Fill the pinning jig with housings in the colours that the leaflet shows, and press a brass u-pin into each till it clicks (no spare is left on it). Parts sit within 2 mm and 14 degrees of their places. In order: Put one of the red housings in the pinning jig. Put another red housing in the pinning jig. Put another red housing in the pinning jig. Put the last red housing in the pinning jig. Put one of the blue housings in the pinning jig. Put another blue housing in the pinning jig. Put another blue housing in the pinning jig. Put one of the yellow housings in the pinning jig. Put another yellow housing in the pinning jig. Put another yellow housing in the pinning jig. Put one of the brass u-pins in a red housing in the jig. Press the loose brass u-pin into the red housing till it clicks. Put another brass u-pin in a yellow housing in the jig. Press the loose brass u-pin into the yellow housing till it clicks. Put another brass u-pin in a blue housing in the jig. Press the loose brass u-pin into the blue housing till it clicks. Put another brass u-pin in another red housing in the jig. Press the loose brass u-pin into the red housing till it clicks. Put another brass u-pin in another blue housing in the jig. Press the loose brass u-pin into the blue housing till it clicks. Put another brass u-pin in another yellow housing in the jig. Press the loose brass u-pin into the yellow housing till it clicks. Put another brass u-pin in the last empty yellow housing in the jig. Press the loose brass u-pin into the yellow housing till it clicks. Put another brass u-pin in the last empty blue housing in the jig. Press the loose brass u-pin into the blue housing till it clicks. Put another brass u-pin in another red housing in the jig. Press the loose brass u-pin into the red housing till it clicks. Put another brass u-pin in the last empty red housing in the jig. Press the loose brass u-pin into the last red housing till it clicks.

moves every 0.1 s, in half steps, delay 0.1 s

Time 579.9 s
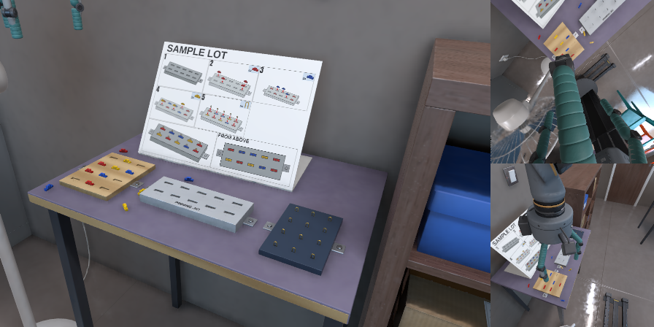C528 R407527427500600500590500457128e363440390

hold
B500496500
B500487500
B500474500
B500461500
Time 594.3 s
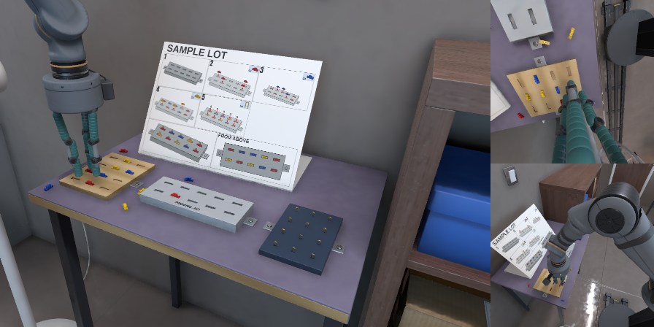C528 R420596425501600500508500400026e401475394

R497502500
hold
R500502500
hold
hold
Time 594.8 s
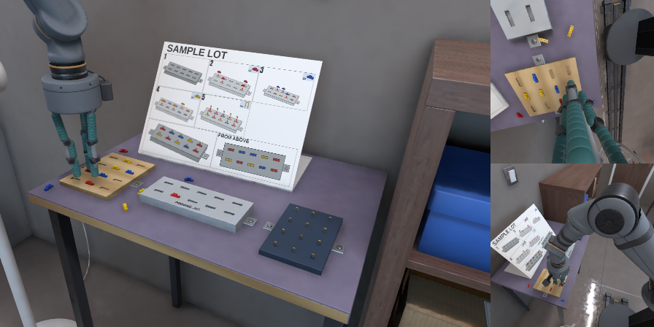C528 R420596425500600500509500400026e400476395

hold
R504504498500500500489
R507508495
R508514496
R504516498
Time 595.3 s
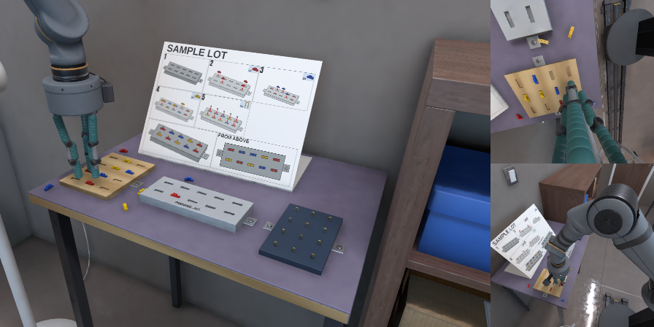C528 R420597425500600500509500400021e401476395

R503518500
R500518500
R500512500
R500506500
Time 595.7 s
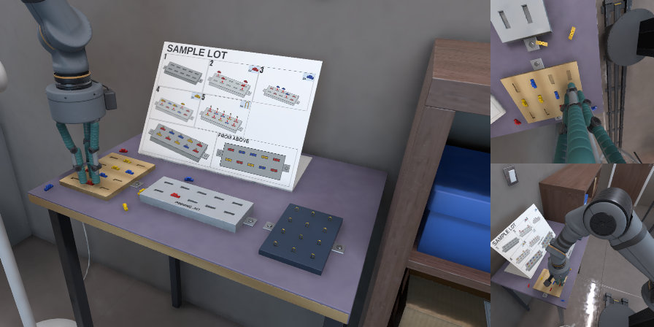C528 R421601425500600500508500400015e403479396

R500504500
R500504500
hold
hold
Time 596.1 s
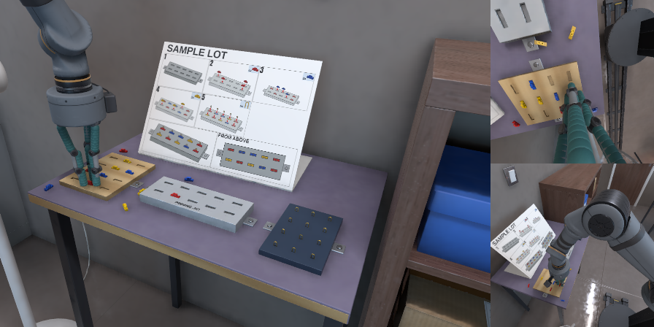C528 R421602425500600500509500400015e403480397

R500500500500500500493
hold
hold
hold
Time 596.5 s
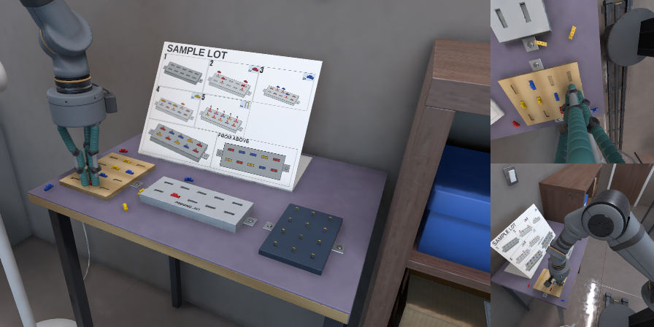C528 R421602425500600500509500400009e403480397

R500500500500500500497
hold
hold
hold
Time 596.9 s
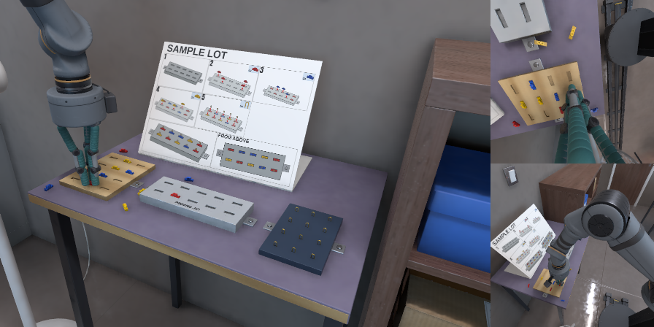C528 R421602425500600500509500400008e403480397

R500492500
R500482500
R504474498
R511472496
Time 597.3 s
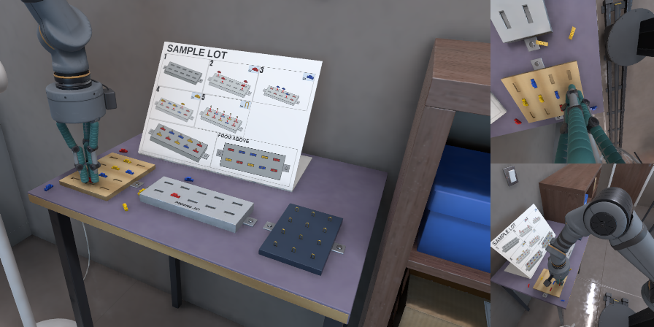C528 R421599425500600500509500400008e402477395

R533478488
R558488481
R586496472
R605500465
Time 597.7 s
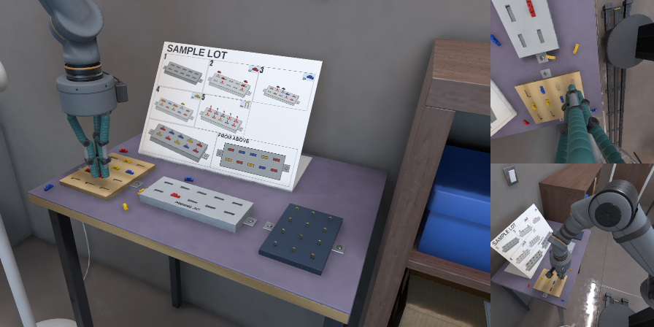C528 R430596422500600500509500400008e406476392

R616500461
R617500460
R616500461
R616500461
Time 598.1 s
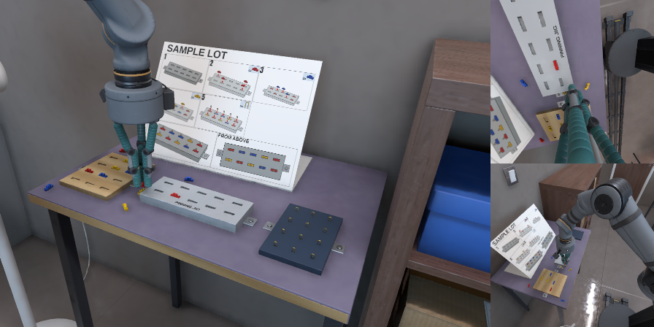C528 R455596413499600500509500400008e423479386

R616500461
R616500461
R610500464
R601500467
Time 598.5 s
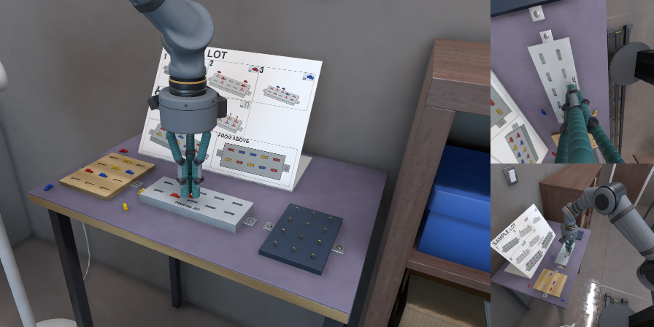C528 R481596405499600499509499400008e440487378

R583500473
R561502480
R536504488
R519504495
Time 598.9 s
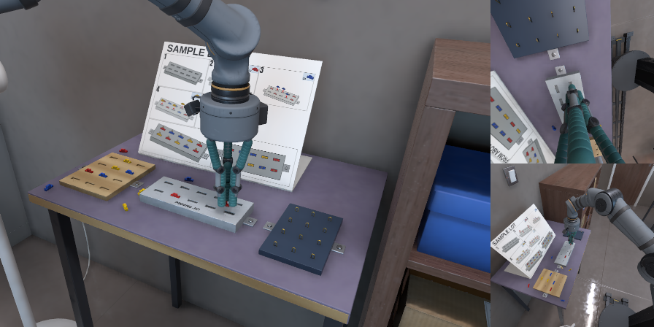C528 R497596400499600500509500400008e451496372

R508506499
R502508501
R500504500501500498500
hold
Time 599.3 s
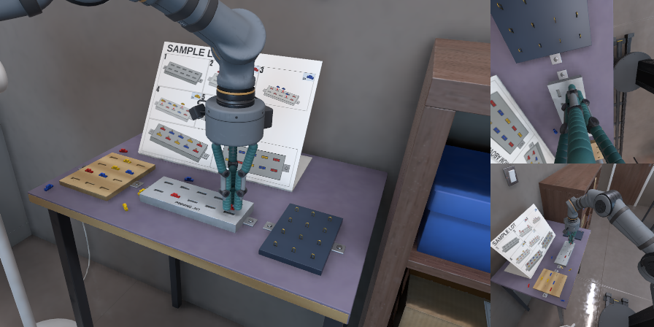C528 R498597399500600500509500400008e453498372

hold
hold
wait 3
R499506502
R499510502
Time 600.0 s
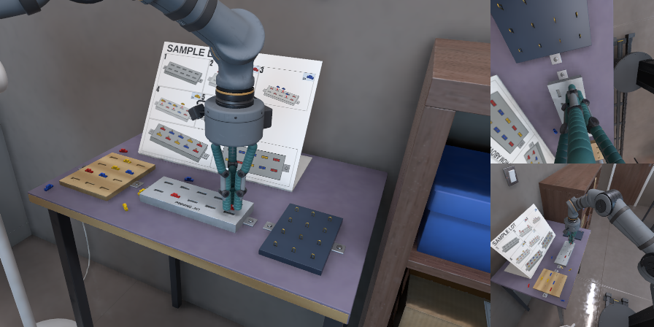C528 R498597399500600500509500400008e453497372

R499510502
R502508501
R500506500
R500506500
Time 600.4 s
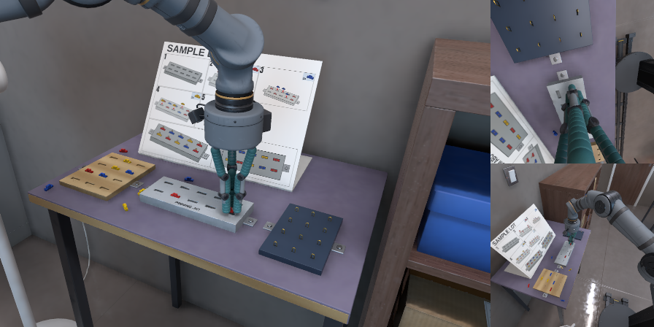C528 R498599400500600500509500400008e453499372

R500506500
R500506500
hold
R500504500
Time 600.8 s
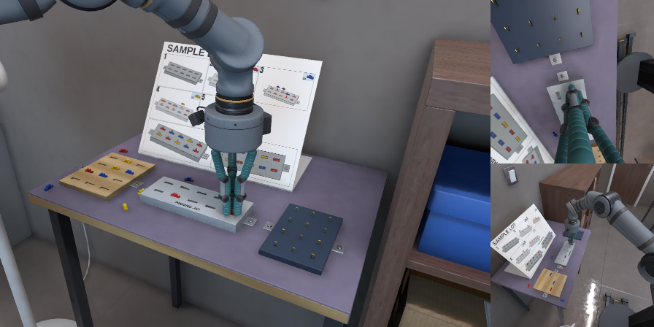C528 R498600400500600500509500400008e453499372

hold
hold
R500500500500500500507
hold
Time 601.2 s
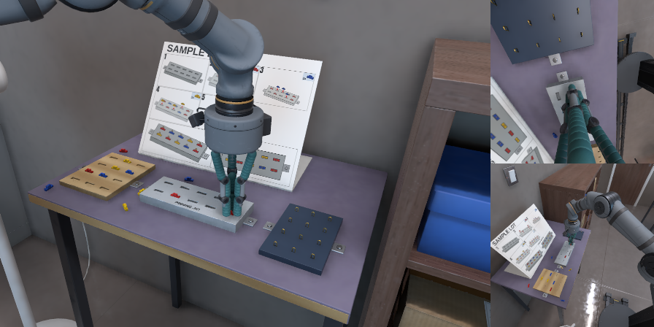C528 R498601399500600500509500400008e453500372

hold
hold
hold
hold
R500492500
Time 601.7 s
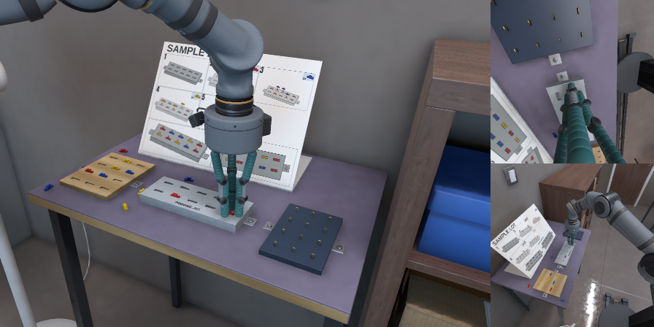C528 R498601399500600500509500400015e453500372

R500484500500500500511
R499478502
R492478504
R474486512
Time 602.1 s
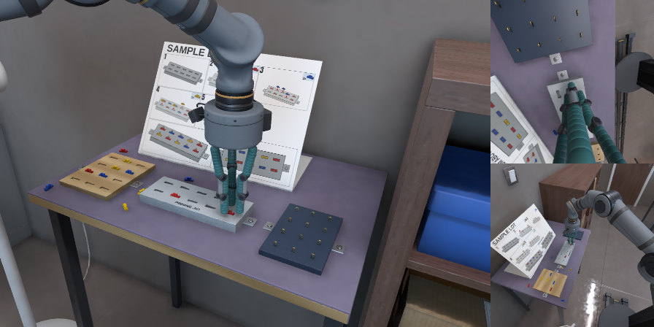C528 R498597400500600500509500400024e452497372

R452494523
R425498537
R405500546
R392500551
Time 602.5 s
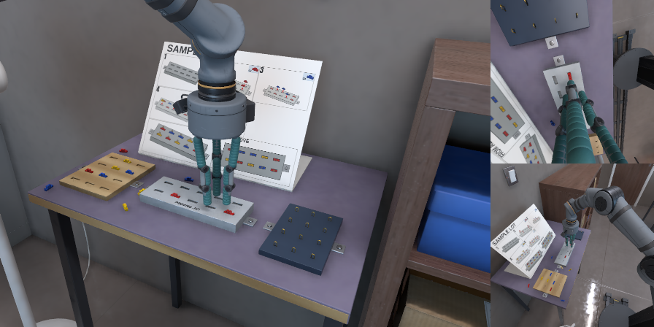C528 R488596404500600501508501400026e446491376

R390498551
R391500552
R391500552
R388500553
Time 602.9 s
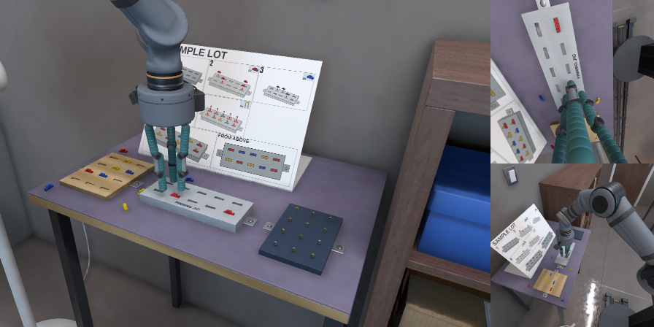C528 R464596416501600501508500400026e430484385

R390500551
R390500551
R392500551
R397500549
